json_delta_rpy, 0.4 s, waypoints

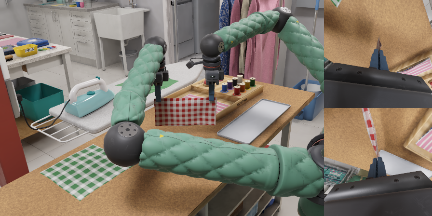R 564 17 181, 0 0 -100, 56 -83 0, 2. L 739 135 181, -1 1 -100, 56 -83 -1, 2. Base. Camera -46 1071 706, 58 -70 -42, -79 -61 -5

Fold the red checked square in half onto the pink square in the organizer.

{"right": {"position": {"x": 10.5, "y": -53.2, "z": 0.7}, "rotation": {"roll": -0.4, "pitch": -0.1, "yaw": -7.3}, "grip": 0.04}, "left": {"position": {"x": 24.2, "y": -75.0, "z": 0.8}, "rotation": {"roll": 0.0, "pitch": -0.2, "yaw": -7.0}, "grip": 0.05}}
